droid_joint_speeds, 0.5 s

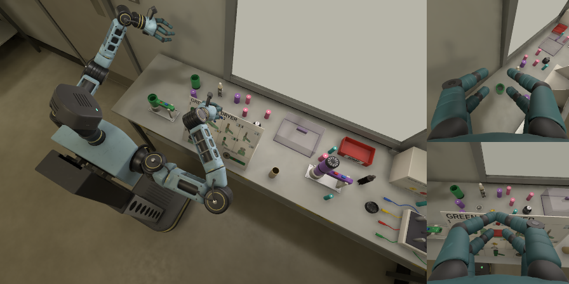R joints 82 94 -56 143 -103 74 -41, 441 -295 1139, 73 3 -69, 5 -100 1, 0, tips 19 -7 125, 19 3 123, -19 14 130, -19 -13 130. L joints 81 17 -33 66 -115 81 -102, 680 82 1230, 56 -56 -60, -71 -71 0, 30, tips 19 23 131, 19 -23 131, -19 -23 131, -19 23 131. Torso joints 699. Base. Camera -41 -573 1997, 35 21 -91, 47 -88 -2

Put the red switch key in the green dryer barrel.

[0.12, -1.11, -0.29, -0.07, -0.51, 0.67, 0.71, 1.00, 0.000, -0.055, 0.035, 0.000, 0.071, 0.057, 0.000, 0.065, 0.064, 0.000, -0.065, 0.063, 0.00, 0.00, 0.00, 0.01, 0.00, 0.00, 0.01, 0.73, 0.000, 0.000, 0.000, 0.000, 0.000, 0.000, 0.000, 0.000, 0.000, 0.000, 0.000, 0.000, 0.000, 0.000, 0.000, 0.000]
